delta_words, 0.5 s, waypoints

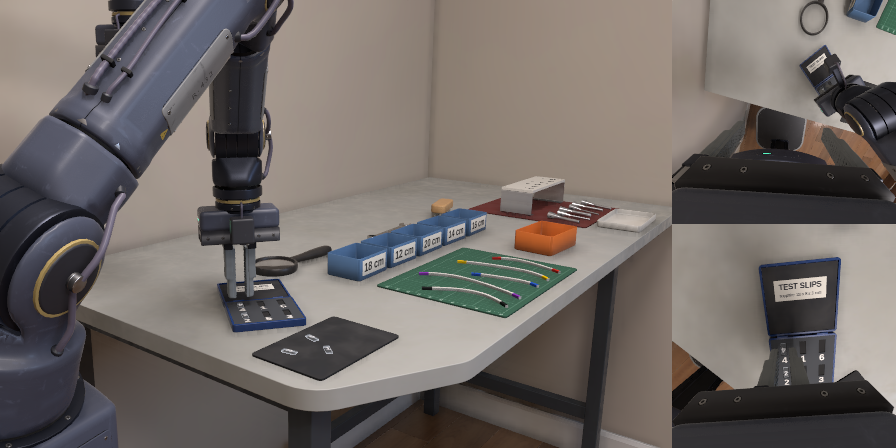R -137 319 941, 1 100 0, 96 -1 28, 14. L -277 70 970, 0 100 0, 90 0 -44, 110. Camera 358, 0 23 97, 100 -1 0

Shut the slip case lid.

R left 1 up 12 away 57 tipnear 11 tipright 3 open 40 L right 0
